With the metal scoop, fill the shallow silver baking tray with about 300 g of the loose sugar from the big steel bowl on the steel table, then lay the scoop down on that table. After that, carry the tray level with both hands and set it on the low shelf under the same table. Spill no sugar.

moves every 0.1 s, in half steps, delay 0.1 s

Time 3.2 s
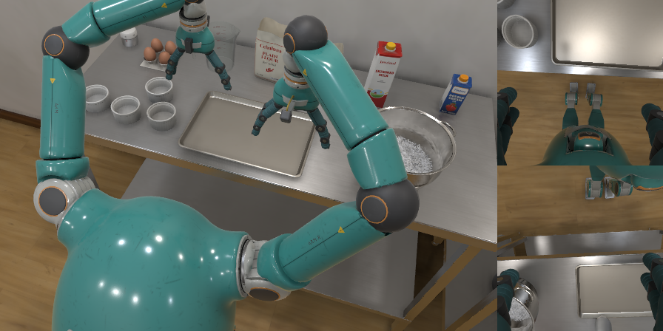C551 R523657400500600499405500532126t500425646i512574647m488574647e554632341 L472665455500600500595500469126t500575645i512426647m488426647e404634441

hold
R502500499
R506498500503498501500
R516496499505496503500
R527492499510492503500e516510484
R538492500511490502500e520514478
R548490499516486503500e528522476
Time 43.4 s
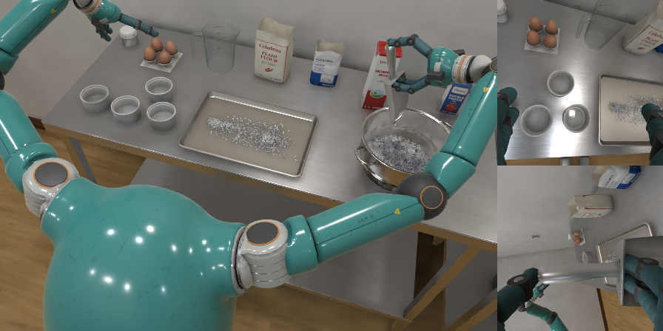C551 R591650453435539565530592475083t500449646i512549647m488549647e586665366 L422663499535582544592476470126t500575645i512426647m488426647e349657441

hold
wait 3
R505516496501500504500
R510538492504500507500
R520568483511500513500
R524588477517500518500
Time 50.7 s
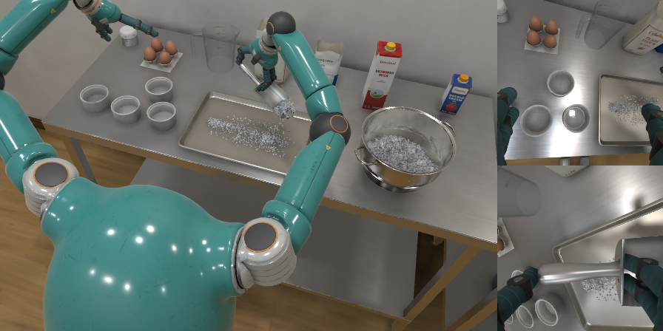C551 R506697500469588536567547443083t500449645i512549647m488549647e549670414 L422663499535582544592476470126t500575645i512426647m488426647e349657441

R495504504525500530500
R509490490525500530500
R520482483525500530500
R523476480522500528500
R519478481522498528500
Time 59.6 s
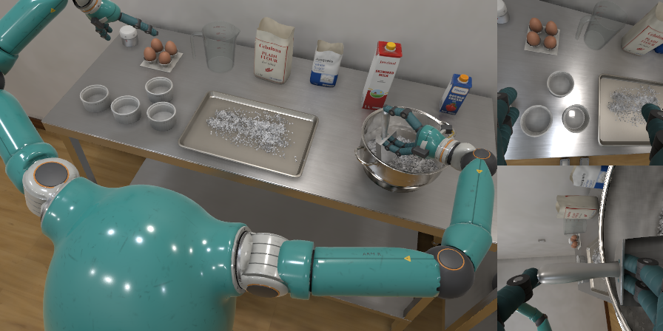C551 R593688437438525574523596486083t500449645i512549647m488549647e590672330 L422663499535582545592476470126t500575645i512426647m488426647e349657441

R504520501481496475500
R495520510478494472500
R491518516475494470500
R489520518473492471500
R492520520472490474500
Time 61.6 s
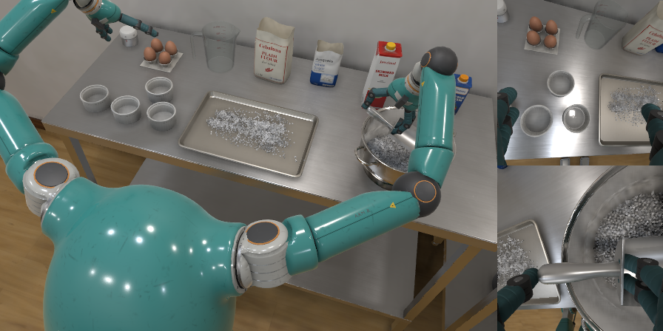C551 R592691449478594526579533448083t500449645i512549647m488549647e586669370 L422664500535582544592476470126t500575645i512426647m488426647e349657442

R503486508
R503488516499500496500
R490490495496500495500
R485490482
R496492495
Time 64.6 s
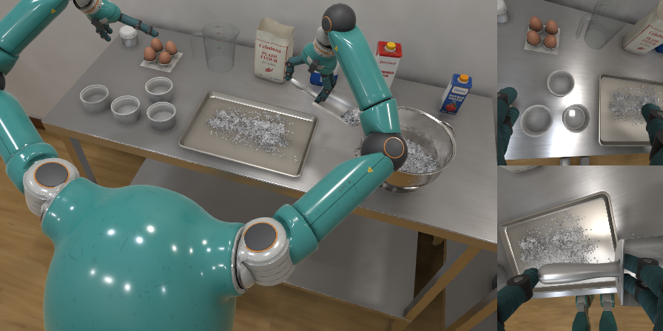C551 R538679466483596522584526452083t500449645i512549647m488549647e572661392 L422663499535582544592477470126t500575645i512426647m488426647e349657442

R402528529
R403532531499500503500
R404534528499500504500
R409536524500500506500
R422538518504500513500
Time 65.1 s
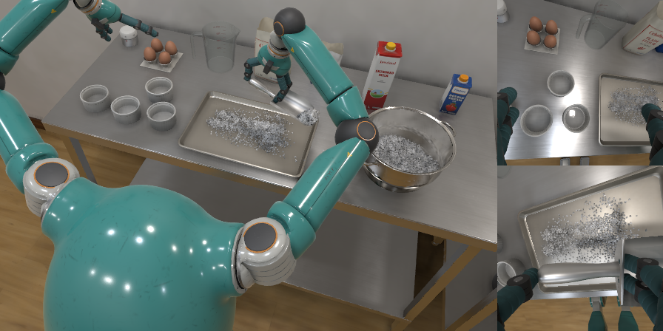C551 R512688474480596520583528452083t500449645i512549647m488549647e561664405 L422663499535582544592477470126t500575645i512426647m488426647e349657442

R436538511511498521500
R451540504516498528500
R460538501517500532500
R475526496518500534500
R492510490520500533500
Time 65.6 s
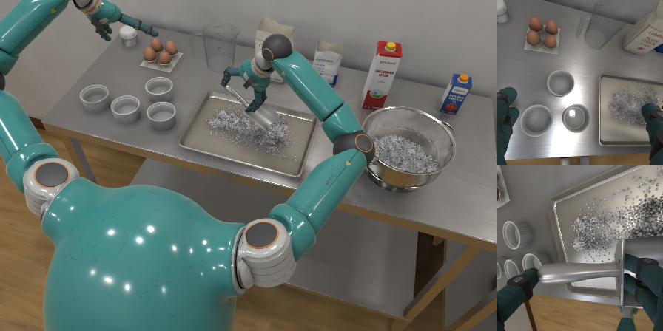C551 R496698477459586531575551457083t500449645i512549647m488549647e562676406 L422663499535582544592476470126t500575645i512426647m488426647e349657442

R510494486519500532500
R521482482517500532500
R525478481517500532500
R526478483517500532500
R522482484517498532500
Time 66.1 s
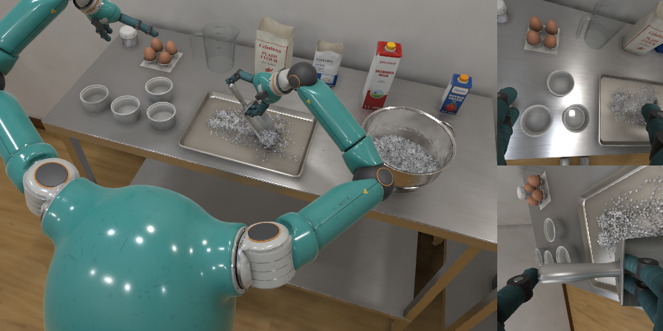C551 R499695473436563545554578469083t500449645i512549647m488549647e574689393 L422663499536582544592476470126t500575645i512426647m488426647e349657442

R514484487518498534500
R508488487518500534500
R502488489519500532500
R499490490519500532500
R495492491518500534500
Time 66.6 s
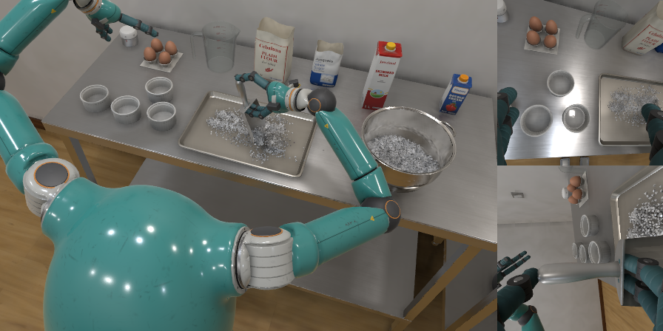C551 R502690470421532553528595484083t500449645i512549647m488549647e579703380 L422663499535582544592476470126t500575645i512426647m488426647e349657442

R486496496518500534500
R473498501517500532500
R459502503517500532500
R451504506520500533500
R448506507520500533500
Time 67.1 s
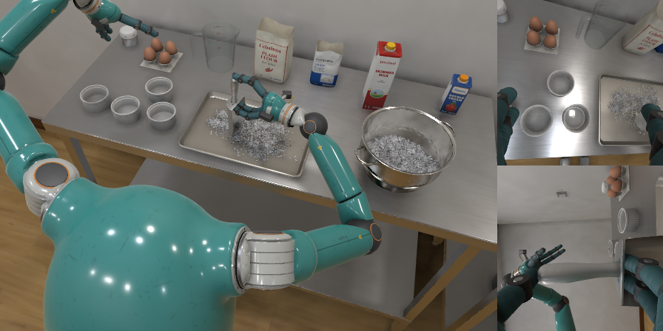C551 R495689470417498555498600501083t500449645i512549647m488549647e572722376 L422663499535582544592476470126t500575645i512426647m488426647e349657442

R450506508517500530500
R460506505513500525500
R472504505508502518500
R486500503505502509500
hold
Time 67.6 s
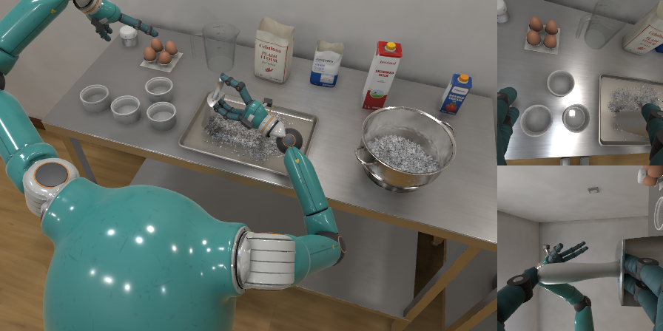C551 R484690471421472554475596514083t500449645i512549647m488549647e554741378 L422663499535582544592476470126t500575645i512426647m488426647e349657442

hold
hold
hold
hold
hold
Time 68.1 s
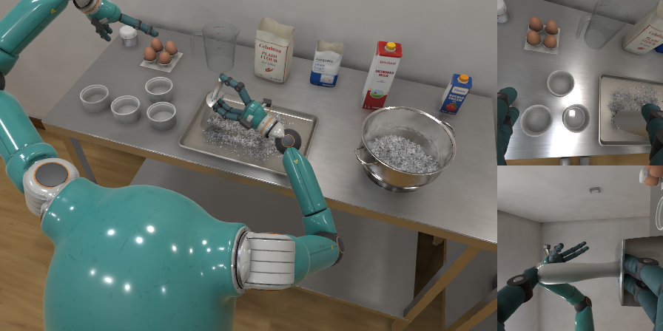C551 R484690471421472554475596514083t500449645i512549647m488549647e553742378 L422663499535582544592476470126t500575645i512426647m488426647e349657442

R500500500501500502500
hold
hold
hold
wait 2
R499498503498498494500
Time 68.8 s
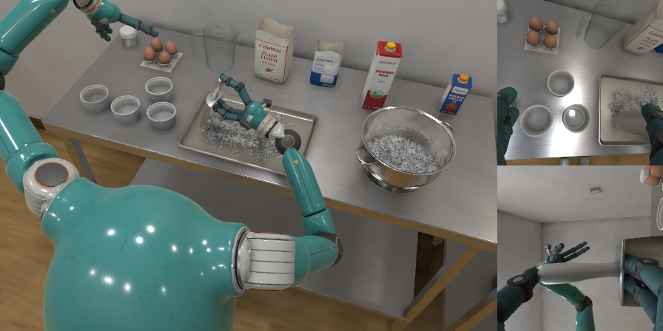C551 R484690471421471554474596514083t500449645i512549647m488549647e553742378 L422663499535582544592476470126t500575645i512426647m488426647e349657442

R499494504494498489500
R503488509489500480500
R504486513485500474500
R505484515483500468500
R505486515482500466500
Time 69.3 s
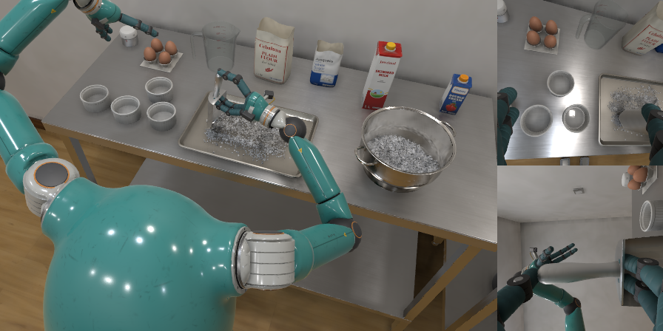C551 R485688474417490555491599505083t500449645i512549647m488549647e563730382 L422663499535582544592476470126t500575645i512426647m488426647e349657442

R506486517482500466500
R506488517480500467500
R505494515480500467500
R505502515482500466500
R505508515482500466500
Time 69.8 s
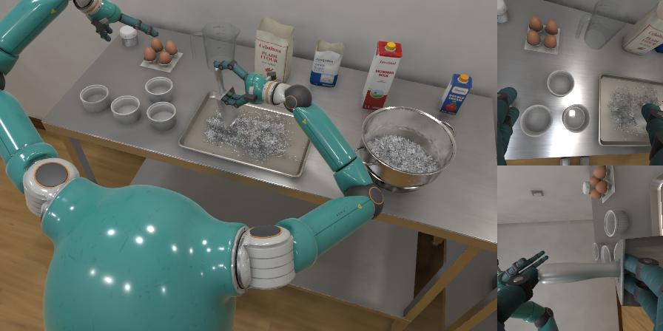C551 R486686478420525554522597487083t500449645i512549647m488549647e572705390 L422663499535582544592476470126t500575645i512426647m488426647e349657442

R505512515480500467500
R505514515480500467500
R505512515482500466500 L502500499
R508506512483500470500 L512502498
R518498509485502474500 L523506494
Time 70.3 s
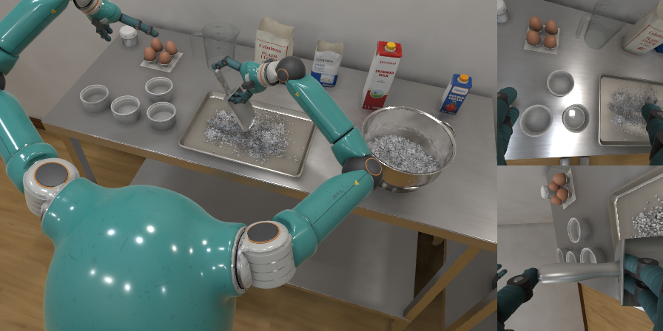C551 R488690482432557546550582472083t500449645i512549647m488549647e569689399 L423663499535582544592476470126t500575645i512426647m488426647e349657442

R539478504489504480500 L545514489
R559454499494506487500 L567520486
R575438496496508493500 L587524481
R582430493496510495500 L599526479
R583430491499510496500 L602530478
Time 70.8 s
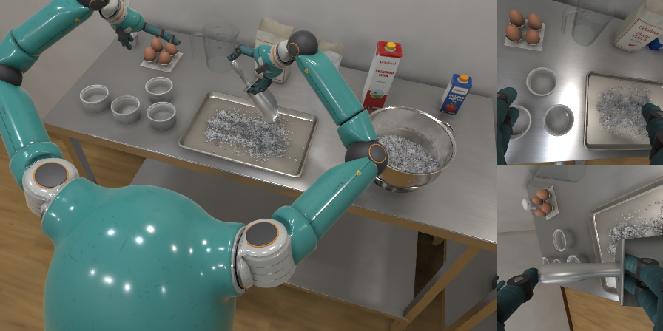C551 R505678482444570545558572462083t500449645i512549647m488549647e569674399 L442669495535582544592476470126t500575645i512426647m488426647e360659450

R585432490499508498500 L604530477
R590444484503508501500 L602530478e578496531
R597456480506510504500 L605530479
R601468474507510508500 L604528477
R604478471508510510500 L600530479
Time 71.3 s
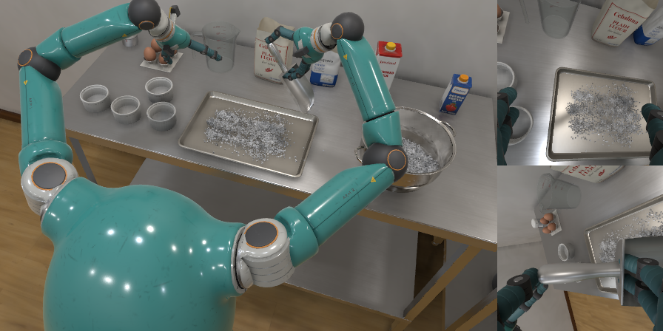C551 R527665477446567551554574459083t500449645i512549647m488549647e575669391 L467676490536582544592476470126t500575645i512426647m488426647e377659457

R606480470510510509500 L589526483
R604480471510510509500 L575522483
R602480470510510511500 L552514486
R604480469510510511500 L533510493
R604480471510510509500 L516504497500500500500
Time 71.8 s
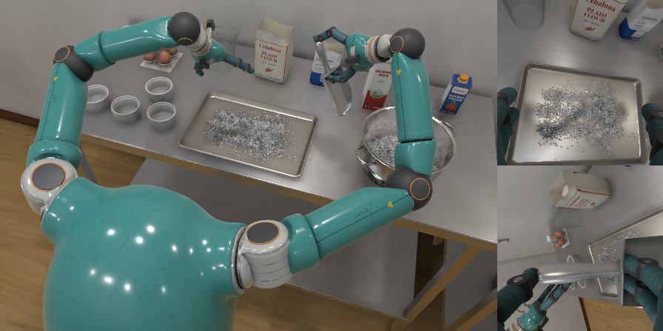C551 R555659469445556562542582462083t500449645i512549647m488549647e584671375 L487682485536582544592476470126t500575645i512426647m488426647e396660460

R606480470510510509500 L504502499
R602482470508510510500
R602482470508510510500
R600480472510508509500
R594484472510508509500
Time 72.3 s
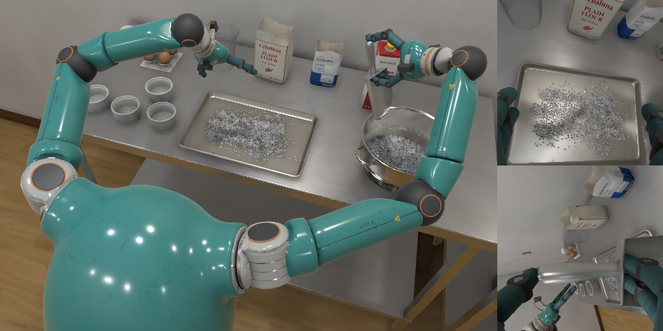C551 R583653461446545571531589466083t500449645i512549647m488549647e587671366 L489683485536582544592476470126t500575645i512426647m488426647e398660460

R571486480506508506500
R546490487504506505500
R520496495
R506500498
R500500500
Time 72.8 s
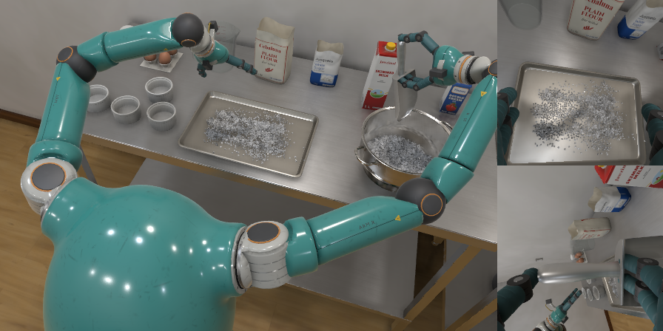C551 R597650457447539575524592470083t500449645i512549647m488549647e587669366 L489683485536582544592476470126t500575645i512426647m488426647e398660460

hold
hold
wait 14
R506514498503500501500 L496500489
R513532494506500504500 L492500475
R524558490509500508500 L487500460
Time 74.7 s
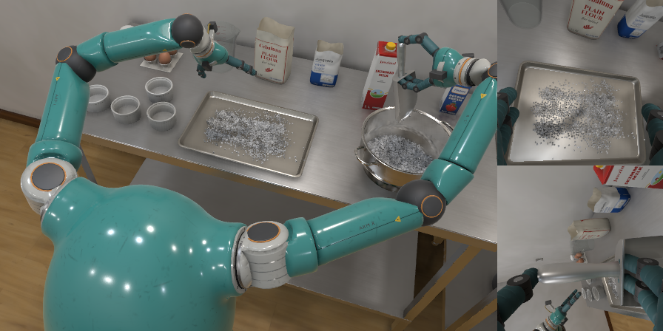C551 R598653457447538576524593471083t500449645i512549647m488549647e587669366 L488683484536582544592476470126t500575645i512426647m488426647e398660460

R531578485512500511500 L483500449501500502500
R533590487515500512500 L485500455
R528590488514500510500 L489500468
R519582494509500508500 L495500485
R510572499
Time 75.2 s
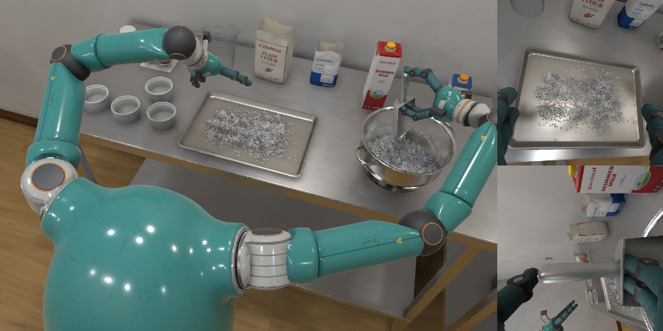C551 R605674454444524579515597481083t500449645i512549647m488549647e590684357 L485683473535582545592477470126t500575645i512426647m488426647e395659460

R506564500
R508558497497500499500 L500500500
R514544491492500494500
R516534486486500490500
R509524490480500484500
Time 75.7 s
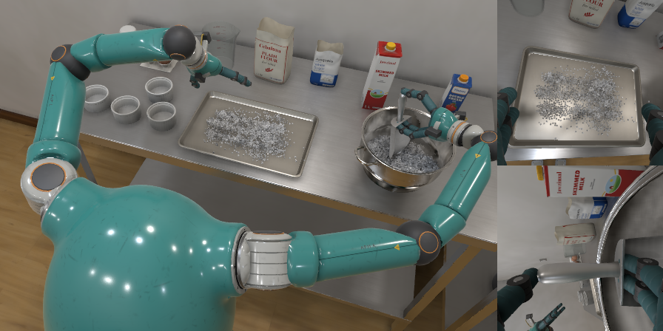C551 R608688453445527579517596479083t500449645i512549647m488549647e590691355 L485683473535582544592477470126t500575645i512426647m488426647e395659460

R501522497476500479500
R491520505473498475500 L500500500
R484522510471498476500
R480520511470500474500
R481522506470502474500
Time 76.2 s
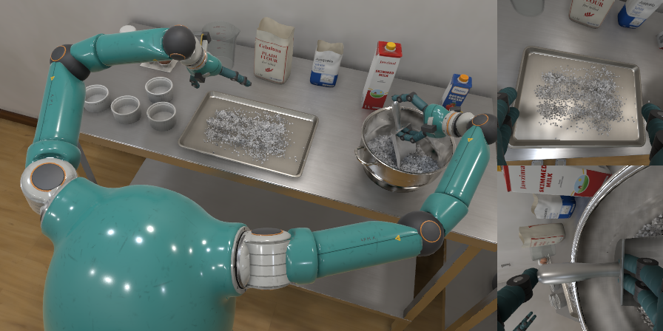C551 R606695454451553569534585459083t500449645i512549647m488549647e590685357 L484683473535582544592477470126t500575645i512426647m488426647e395659460

R480520498468502475500
R480518492468500475500
R480510490470500474500
R479502488470500474500
R480490490470500474500
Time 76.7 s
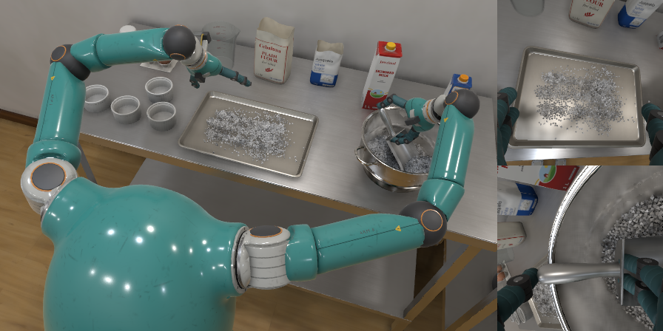C551 R601700453466579552550562439083t500449645i512549647m488549647e590679359 L484683473535582544592477470126t500575645i512426647m488426647e395659460

R479482494473500477500
R483484499480500484500
R487486500485500488500
R491476503488500489500
R492466507490502489500
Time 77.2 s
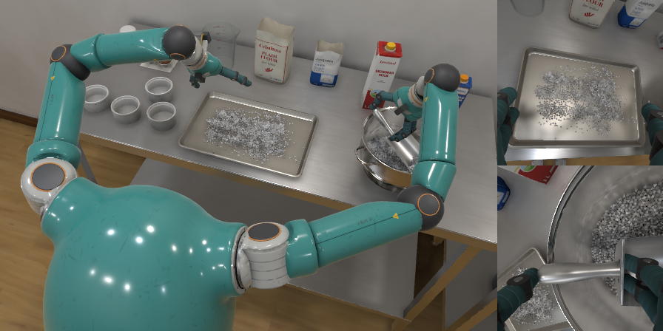C551 R597697452480591535558540429083t500449645i512549647m488549647e588674365 L485683473535582544592477470126t500575645i512426647m488426647e395659460

R498468511492502490500
R502476512496500493500
R491482499496500495500
R477484487496500495500
R490486497
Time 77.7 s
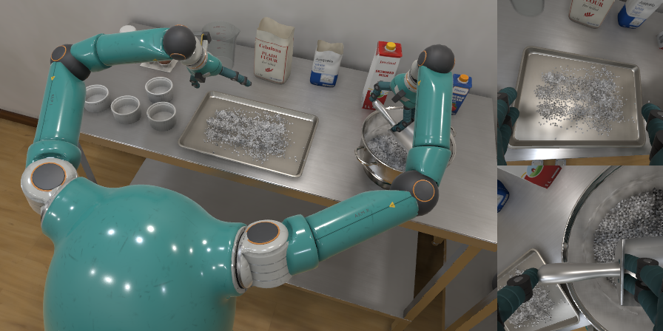C551 R596690453487594531560532427083t500449645i512549647m488549647e585670371 L485683473535582544592477470126t500575645i512426647m488426647e395659460

R511486513497500497500
R500488506496500495500
R480490490
R488492489
R505496503
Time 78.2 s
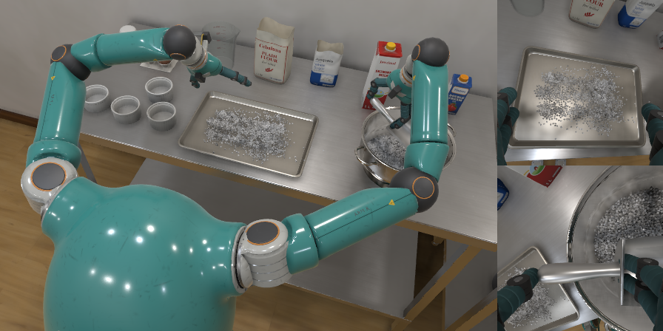C551 R593687452489595529561529426083t500449645i512549647m488549647e585668372 L484683473535582544592477470126t500575645i512426647m488426647e395659460

hold
R502500506
R500498500
hold
hold
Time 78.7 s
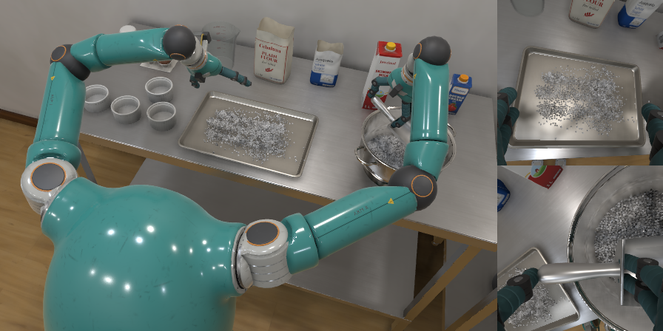C551 R595687453489595529561529426083t500449645i512549647m488549647e584668373 L484683473535582544592477470126t500575645i512426647m488426647e395659460

hold
hold
hold
R491486499499496496500 L489498504
R479470501498490494500 L476498510
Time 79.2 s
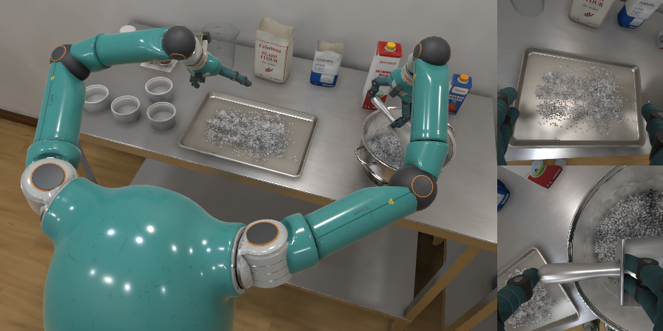C551 R595687453489595529561529426083t500449645i512549647m488549647e584668373 L484683473535582544592477470126t500575645i512426647m488426647e395659460

R456460507498486494500 L456496519
R434458516496484495500e482472523 L439496525
R415470529497484497500e479474526 L420494533
R405484536498488501500 L408492540
R400496542498492501500 L402494542
